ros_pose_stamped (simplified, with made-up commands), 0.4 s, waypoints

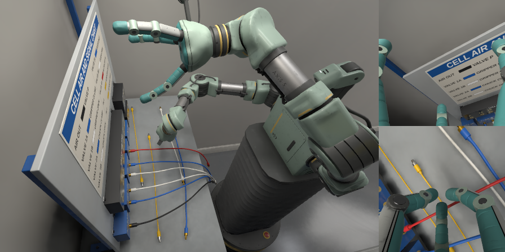R 585 -206 965, 14 -41 -90, -36 83 -43, 14, tips 0 -15 147, 13 7 147, -13 7 147. L 655 41 1536, 98 0 -17, 0 -100 0, 142, tips 0 82 147, 71 -41 147, -71 -41 147. Base. Camera 639 403 1732, -19 -65 -74, -98 20 8
right_pose: {position: {x: 0.5847, y: -0.2062, z: 0.9645}, orientation: {x: -0.194, y: 0.956, z: -0.218, w: 0.028}}
right_gripper: {position: 0.0138}
right_thumb: {thumb_x: 0.0000, thumb_y: -0.0151, thumb_z: 0.1468}
right_index: {index_x: 0.0132, index_y: 0.0073, index_z: 0.1467}
right_middle: {middle_x: -0.0127, middle_y: 0.0071, middle_z: 0.1467}
left_pose: {position: {x: 0.6549, y: 0.0410, z: 1.5356}, orientation: {x: -0.766, y: 0.001, z: -0.642, w: 0.002}}
left_gripper: {position: 0.1421}
left_thumb: {thumb_x: 0.0000, thumb_y: 0.0820, thumb_z: 0.1466}
left_index: {index_x: 0.0711, index_y: -0.0410, index_z: 0.1465}
left_middle: {middle_x: -0.0711, middle_y: -0.0410, middle_z: 0.1465}
base: {forward: 0.0000, left: 0.0000, turn_left: 0.000}

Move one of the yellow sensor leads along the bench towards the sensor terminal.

right_pose: {position: {x: 0.6537, y: -0.2430, z: 0.9103}, orientation: {x: -0.021, y: 0.928, z: -0.372, w: 0.003}}
right_gripper: {position: 0.0148}
right_thumb: {thumb_x: 0.0000, thumb_y: -0.0151, thumb_z: 0.1469}
right_index: {index_x: 0.0139, index_y: 0.0078, index_z: 0.1470}
right_middle: {middle_x: -0.0134, middle_y: 0.0077, middle_z: 0.1470}
left_pose: {position: {x: 0.6549, y: 0.0417, z: 1.5357}, orientation: {x: -0.766, y: 0.001, z: -0.643, w: 0.001}}
base: {forward: 0.0001, left: 0.0000, turn_left: 0.000}
